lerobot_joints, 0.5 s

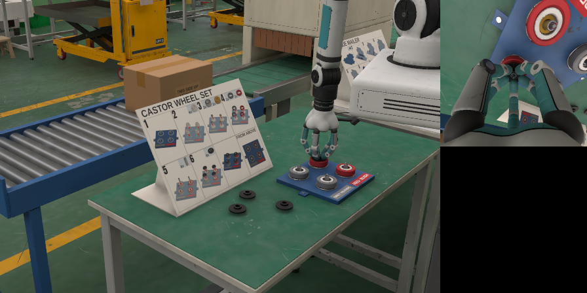R joints 44 56 120 1 4 -96, 337 -265 55, 0 0 -100, 62 79 0, 19, tips 0 -18 144, 17 -5 144, 10 14 144, -10 15 145, -17 -5 145. Torso joints 877. Base. Camera -46 1240 722, 40 -83 -39, -90 -44 1
{"j1.pos": 43.8, "j2.pos": 56.4, "j3.pos": 119.6, "j4.pos": 0.6, "j5.pos": 3.8, "j6.pos": -96.3, "grip.pos": 12, "thumb_x.pos": 0.0, "thumb_y.pos": -17.8, "thumb_z.pos": 144.4, "index_x.pos": 16.9, "index_y.pos": -5.0, "index_z.pos": 144.5, "middle_x.pos": 10.1, "middle_y.pos": 14.4, "middle_z.pos": 144.5, "ring_x.pos": -10.0, "ring_y.pos": 14.6, "ring_z.pos": 144.5, "little_x.pos": -17.0, "little_y.pos": -5.2, "little_z.pos": 144.6, "t1.pos": 876.6, "forward.pos": 0.0, "left.pos": 0.0, "turn_left.pos": 0.0}

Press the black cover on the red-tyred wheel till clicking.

{"j1.pos": 43.9, "j2.pos": 55.0, "j3.pos": 120.5, "j4.pos": 1.6, "j5.pos": 4.4, "j6.pos": -97.4, "grip.pos": 32, "thumb_x.pos": 0.0, "thumb_y.pos": -36.0, "thumb_z.pos": 148.8, "index_x.pos": 34.1, "index_y.pos": -11.3, "index_z.pos": 148.8, "middle_x.pos": 21.1, "middle_y.pos": 28.2, "middle_z.pos": 148.8, "ring_x.pos": -21.5, "ring_y.pos": 28.9, "ring_z.pos": 148.9, "little_x.pos": -34.7, "little_y.pos": -11.6, "little_z.pos": 149.0, "t1.pos": 875.5, "forward.pos": -0.1, "left.pos": 0.3, "turn_left.pos": 0.0}
